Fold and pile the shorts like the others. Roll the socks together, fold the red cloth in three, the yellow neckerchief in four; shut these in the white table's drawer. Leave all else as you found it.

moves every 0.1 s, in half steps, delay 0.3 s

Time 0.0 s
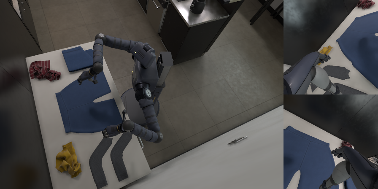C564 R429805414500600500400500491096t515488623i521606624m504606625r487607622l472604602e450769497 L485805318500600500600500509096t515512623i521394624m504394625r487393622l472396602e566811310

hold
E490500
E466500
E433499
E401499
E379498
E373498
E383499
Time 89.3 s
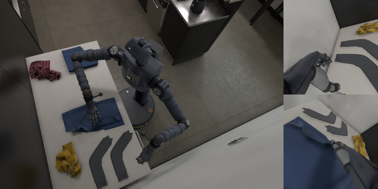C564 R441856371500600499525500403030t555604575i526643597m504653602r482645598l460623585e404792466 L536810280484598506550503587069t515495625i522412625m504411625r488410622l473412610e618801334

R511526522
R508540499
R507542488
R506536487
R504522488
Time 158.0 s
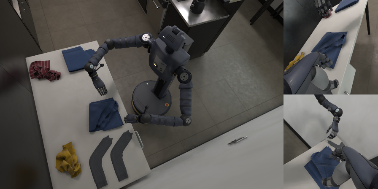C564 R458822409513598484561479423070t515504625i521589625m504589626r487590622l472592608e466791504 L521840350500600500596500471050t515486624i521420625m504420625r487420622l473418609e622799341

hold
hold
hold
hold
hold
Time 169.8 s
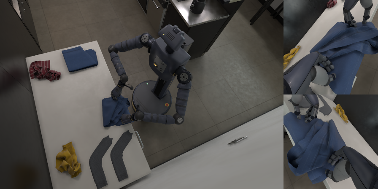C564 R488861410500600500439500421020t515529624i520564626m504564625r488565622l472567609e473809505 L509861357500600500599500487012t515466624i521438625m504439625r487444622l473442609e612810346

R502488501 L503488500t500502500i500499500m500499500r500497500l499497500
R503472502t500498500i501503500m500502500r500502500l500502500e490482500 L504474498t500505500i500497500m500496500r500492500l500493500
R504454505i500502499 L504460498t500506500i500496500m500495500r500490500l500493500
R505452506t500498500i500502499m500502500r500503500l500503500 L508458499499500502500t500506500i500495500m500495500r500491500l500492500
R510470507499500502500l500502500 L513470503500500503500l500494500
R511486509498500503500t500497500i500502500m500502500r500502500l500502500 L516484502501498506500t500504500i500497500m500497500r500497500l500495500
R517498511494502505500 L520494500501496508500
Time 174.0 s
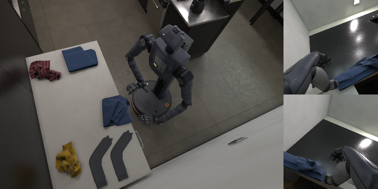C564 R515865425427508432491400497054t515512624i522581625m504582625r487582622l473585609e513844514 L540865362400508496508600504054t514487624i521419625m504419625r487418622l473416610e647843393

R496504495 L493506500
R493506492t501496500i500504500m500503500r500503500l500503500 L490506500t500503500i500497500m500496500r500497500l500497500
R490506490 L487508500t500504500i500497500m500497500r500497500l500497500
R487506487t500497500i500503500m500504500r500504500l500503500 L483510499i500497500m500497500r500497500
R485506486t500497500i500502500 L478510499t500504500i500496500m500496500r500496500l500497499
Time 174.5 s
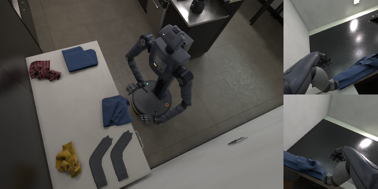C564 R514866424427509432491400497060t515509624i521584625m504584625r487584622l472587609e513844514 L539866362400508496508600503060t515490624i521416625m504416625r487415622l472412609e645843393

R483506487t500497500i500503500m500503500r500503500l500502499 L477508497m500497500
R479504484t500497500i500503500m500503500r500503500l500503499 L474506498t500505500i500495500m500495500r500495500l500495498
R479502481t500497500i500503500m500503500r500503500l500505498 L472504496t500503500i500497500m500497500r500497500
R477502480t500497500i500503500m500503500r500503500 L472504496t500505500i500495500m500496500r500495500l500496498
R476502482 L470502497m500497500
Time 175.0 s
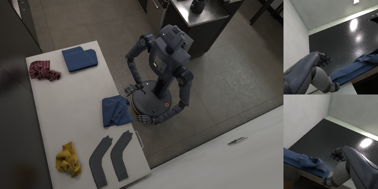C564 R510867421427509432491400497068t515505624i521588625m504588625r487589622l473588609e512844511 L534868362400508496508600504069t515495624i521411625m504411625r487411622l473409608e641845393

R475500480 L467502497
R470500480 L464500495
R470500480 L466500494500500500500
R473500482 L468500496
R481500485 L475500496
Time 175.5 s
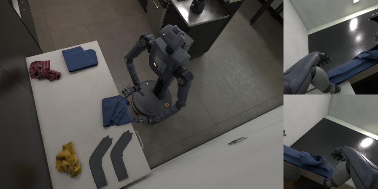C564 R503868415427509432491400497074t515502624i521592625m503591625r487592622l473590609e510844507 L525869361400508496508600503080t515501624i522406625m504406625r487405622l474408608e631846391

R486500489 L482498497
R492500494 L491498498
hold
hold
hold
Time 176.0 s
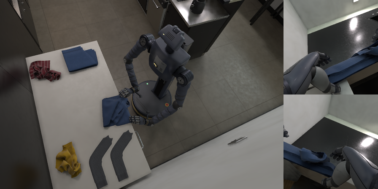C564 R498868412427509432491400497074t515502624i521592625m503591625r487592622l473590609e509843505 L519869360400508496508600504080t515501624i522406625m504406625r487405622l474408608e626847390

R502498501t500504500i500497500m501499500r500498500l499502500 L501498498t500496500i499503500m500501500r500503500l499498499
R502496501t500510501i500494501m501497500r500496500l499500500 L503494500t500488501i499507501m500503500r500505500l499500500
R502494501t500504500i500497500m500499500 L502492501t500496500i500503500m500501500
R502494501t501514499i500492500m500495499r500494500l500495501 L502494501t501485500i500508500m500505500r500506500l499502501
R502496501t500499500i500498500m500497500r500498500l500498501 L502494501t500501500i500502500m500503500r500503500l499500500
R502496501t500507500i500495500m500496500r500494500l500494500 L502492501t500499500i500504500m500505500r500504500l499502500
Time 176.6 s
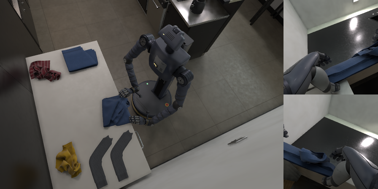C564 R498867412427509432491400497065t515509625i521587626m504590625r487589622l472591609e508843505 L519868360400508496508600504069t515493625i521411626m504408625r487409622l473410609e627847390

R502496501t499496500i501500500m500497500r500498500l500499500 Lt499501500i500501500m500501500r500503500l500502500
R502496501t500500499i500498500m500496500r500497500l500498500 L500494500t500490499i500505500m500502500r500504500l500502499
Rt500501500i500498500m500499500r500495500l500496500 L500494500t500499500i500503500m500503500l499497499
R502496501t500510499i500494500m500498500 L503494500t500498500i500504500m500505500r500504500l499499499
Rt500502500i500499500m500499500 Li500503500m500505500l499503499
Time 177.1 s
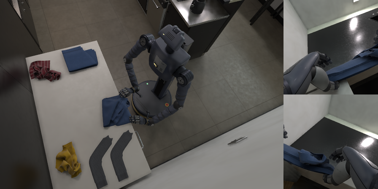C564 R498866412427509432491400497056t515513625i521583625m504585625r487583622l472586609e508843506 L520867360400508496508600504062t515490625i521415625m504412625r487415622l473416611e628847390

Rt501513498i500493499m500495499r500496500l500496500 L502498501m500505500l500504500
Rt500496500i500501500m500497500r500501500l500501500 Lt500492499i500504500m500502500r500504500l500505500
Rt500498500i500499500m500500501r500498500l500498500 L500498500t501480497i500510499m500504499r500505500l500504500
R500498500m500498501r500501500l500501500 Lt500497500i500503500m500502500r500505500l500504500
Lt500505501i500499500m500503500r501500500l500500499
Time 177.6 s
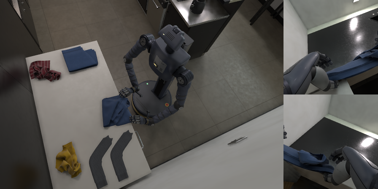C564 R498865412427509432491400497042t516521624i521577625m504580625r487577622l472579610e508843506 L520865360400508496508600504052t515486625i521420626m504418625r487419622l472418609e629847391

Lr500499500l500499500
Li500498500
Lr500499500
Rt500503500i500498500m500499499r500494500l500494500 Lt500497499i500501500r500505500l500506500
Rt500512499i500494499m500496499 Lt500490499i500505500m500502500
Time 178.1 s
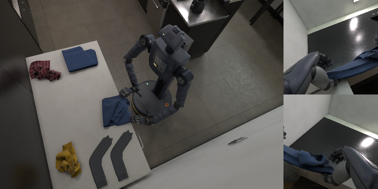C564 R498865412427509432491400497046t515517624i521578625m504578626r487578622l472580610e508843506 L520865360400508496508600504046t515483625i521423625m504422625r487422622l472420609e629846390

Rt500505500i500498500m500498500 Lt500496500i500501500m500501500l500504500
Rt501513498i500493499m500495500r500497500l500497500 Lt500491499i500505500m500503500r500503500l500502500
Rt500498500i500500501m500500501 Lt500501500i500501500m500501500r500501500l500501500
Rt500507499i500495500m500498500r500497500l500497500 Lt500494499i500505500m500502500r500503500l500503500
Rt501516496i500491498m500495498r500497500l500497500 Lt500502500i500502500m500503500r500501500l500501500
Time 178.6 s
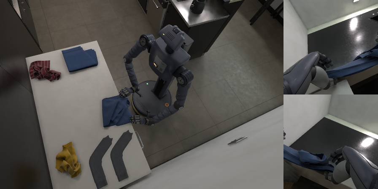C564 R498865412427509432491400497034t516525623i521573625m504575625r487572622l472574610e508842506 L520865360400508496508600504037t515477624i521426625m504424625r487428622l473426609e629846390

Rt502525492i500486496m500492497 Lm500505500
Rt501517495i500490498m500493499r500497500l500497500 Lt500494499i500504499m500502500r500503500l500503500
Rt500502500i500497500r500496500l500496500 Lt500501501i501500500m500502500r500499500l500499500
Rt499496503i500499501m500499501r500496500l500496499 Lt500498500i500502500r500505500l500505500
Rt499494503m500499501r500495500l500496499 Lt501488497i500508499m500505499l500505500
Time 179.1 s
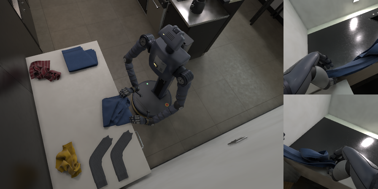C564 R498865412427509432491400497005t517544619i521561623m504568623r487568622l472570610e508842506 L520865360400508496508600504032t515476624i521430625m504428625r487430622l473428609e629846390

Rt499494503i500501501m500500501l500497500 Lt500498500i500501500m500501500r500503500l500503500
Rt500495502m500499501r500497500l500497500 Lt500490498i500505499m500503500r500502500l500502500
Rt500496501 Lt499505502i500498501r500499500l500499500
Rt500495501i500502500r500502500l500501500 Lt500497500i500503500r500503500l500503500
Rt499494501i500501500m500498500l501503500 Lt501486496i499509498m500505499r500504500l500504500
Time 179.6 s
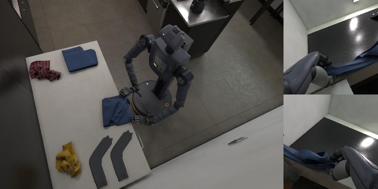C564 R498865412427509432491400497011t515538622i521562624m504565625r487562622l472564609e508843506 L520865360400508496508600504020t516468623i521435625m504431625r487434622l473433609e629846390

Ri500500501 Lt503470487i499518494m500509497r500505500
Rt500499501i500502501m499500500r500499500l500499500 Lt503472487i499516494m500509497r500504500l500503500
Rt501506499i500499500m500499500r500497500l500496500 Lt502484493i500511497m500505499r500503500l500503500
Rt501512497i500495498m500498499r500496500 Lt501492497i500508498m500502500r500503500l500503500
Rt501509497i500496498l500497500 Lt500496499i500506499r500503500l500503500
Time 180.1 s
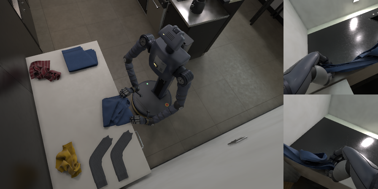C564 R498865412427509432491400497018t515531624i521564625m504563625r487563622l473565609e508843506 L520865360400508496508600504001t516457621i520442624m504439623r487439622l473437609e629846390

Rt501512496i499494498m500496499 Lt500496499m500501500r500503500l500503500
Rt502517493i499491497m500495498 Lt500499500i500504499
Rt503526487i499485495m500492497 Lt501488495i500510496m500503499
Rt504529483i499482493m500491496r500499500l500499500 Lt503475487i499517493m500507498l500501500
Rt504529482i499480492r500498500 Lt504468481i499521491m500509497
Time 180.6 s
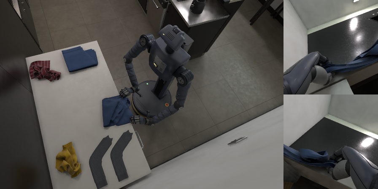C564 R498865412427509432491400497002t516543621i521560624m504560624r487559622l472561609e508842506 L520865360400508496508600504002t516458622i521442625m504440624r487443622l473442609e629846390

Rt505529482i500479491m501491496r500497500l500498500 Lt504468481i499522490m501509496
Rt505529482i501478491 Lt505468481i501523490m501509496r500502500l500501500
Rm501490497l500498500 Lt506468480m501509496r500503500l500502500
Ri500477491 Lt506468480i502525489m500510496
Rt505530482m500490496r500499500 Lt505467480
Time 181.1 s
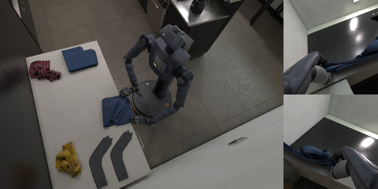C564 R498865412427509432491400497000t516546621i520561625m504558623r487556622l472559609e508842506 L520865360400508496508600503000t515456621i518441625m504441624r487444622l473443609e629846390

Rt505530481m500490495l500499500
Rt505531481i501476490r500498500 L500500500r500503499l500501500
Rl500499500 Lm501511496
Rm501490496 Lm501511495
hold
R500500500 Lt505466479i500526488
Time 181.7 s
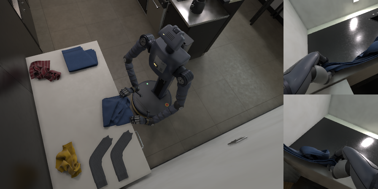C564 R498865412427509432491400497000t515546621i516561625m503557624r487555622l472557609e508842506 L520865360400508496508600503000t516456622i519441625m504442624r487445623l473445609e629846390

Rm502489495l501499500
hold
hold
Ll500501500
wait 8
R500490500 L500490500
R500480500 L498480499
R498466499501500498500 L498468499501500498500
R497456498 L496454499502500497500
